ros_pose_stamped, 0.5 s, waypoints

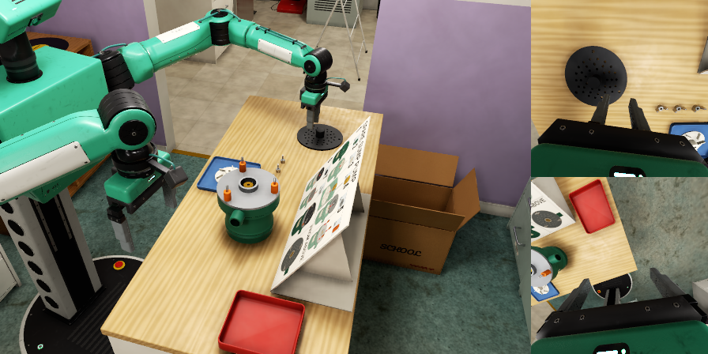R 585 -216 319, 0 0 -100, 0 -100 0, 110. L 597 563 96, 1 0 -100, -2 -100 0, 36. Base. Camera 1014 -631 873, -34 70 -63, 89 45 1
right_pose: {position: {x: 0.5852, y: -0.2161, z: 0.3194}, orientation: {x: -1.000, y: 0.000, z: -0.002, w: 0.001}}
right_gripper: {position: 0.1100}
left_pose: {position: {x: 0.5966, y: 0.5635, z: 0.0955}, orientation: {x: -1.000, y: 0.009, z: -0.003, w: 0.002}}
left_gripper: {position: 0.0356}
base: {forward: 0.0000, left: 0.0000, turn_left: 0.000}

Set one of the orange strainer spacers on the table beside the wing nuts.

right_pose: {position: {x: 0.5852, y: -0.2164, z: 0.3194}, orientation: {x: -1.000, y: 0.000, z: -0.003, w: 0.002}}
left_pose: {position: {x: 0.5735, y: 0.3746, z: 0.1752}, orientation: {x: -1.000, y: 0.009, z: 0.000, w: 0.001}}
